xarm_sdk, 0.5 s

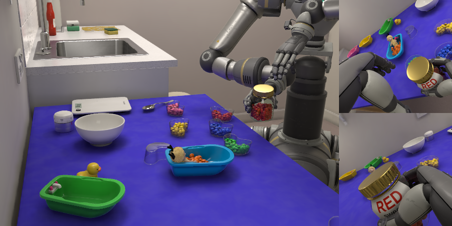R 542 -138 111, 90 24 -37, 26 -97 0, 64, tips 12 2 104, 17 83 106, 3 75 106, -11 76 102, -23 76 91. L 531 -86 214, 0 0 -100, -85 53 0, 81, tips 13 10 103, 18 -89 104, 3 -89 105, -11 -90 102, -24 -88 86. Camera 1684 -51 473, -89 -31 -33, -33 95 1
right.set_servo_cartesian([542.4, -138.3, 110.9, 179.4, -68.2, 15.6])
right.set_gripper_position(675)
right.move_thumb(12.0, 2.1, 104.2)
right.move_index(17.5, 82.5, 106.1)
right.move_middle(2.7, 74.9, 105.6)
right.move_ring(-10.7, 76.5, 101.9)
right.move_little(-23.0, 76.3, 91.3)
left.set_servo_cartesian([531.1, -86.0, 213.9, -180.0, 0.2, -121.9])
left.set_gripper_position(850)
left.move_thumb(12.6, 10.3, 103.3)
left.move_index(17.7, -89.0, 104.3)
left.move_middle(3.3, -89.5, 105.3)
left.move_ring(-10.6, -90.1, 102.1)
left.move_little(-23.6, -87.9, 85.7)

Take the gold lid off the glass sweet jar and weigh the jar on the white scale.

right.set_servo_cartesian([538.2, -83.8, 110.6, 179.3, -68.2, 13.6])
right.set_gripper_position(511)
right.move_thumb(12.5, 36.4, 99.4)
right.move_index(17.4, 71.5, 108.1)
right.move_middle(3.2, 63.1, 104.0)
right.move_ring(-10.0, 69.7, 101.9)
right.move_little(-24.0, 75.3, 91.3)
left.set_servo_cartesian([526.8, -83.3, 213.7, -180.0, 0.2, -124.4])
